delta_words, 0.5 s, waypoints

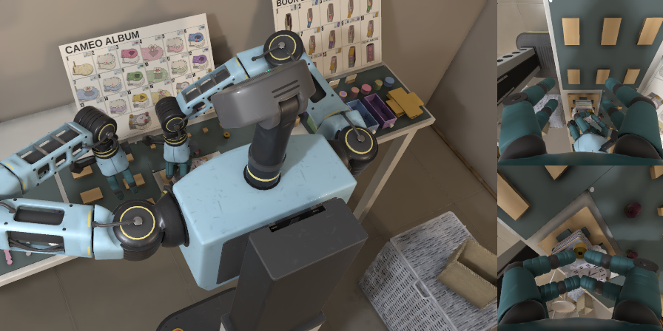R -43 1149 813, 14 99 -2, 13 0 99, 8, tips 19 -12 109, 19 12 109, -19 6 106, -19 -6 106. L -186 1064 714, 16 98 8, -45 0 89, 70, tips 19 43 131, 19 -43 131, -19 -43 131, -19 43 131. Base. Camera 1204, 10 80 59, 99 -12 0

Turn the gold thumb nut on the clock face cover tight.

R left 18 down 2 near 16 cw 76 close 8t500506496i500491494m500497498r500502498 L right 0 close 1t500500500i500500500m500500500r500500500
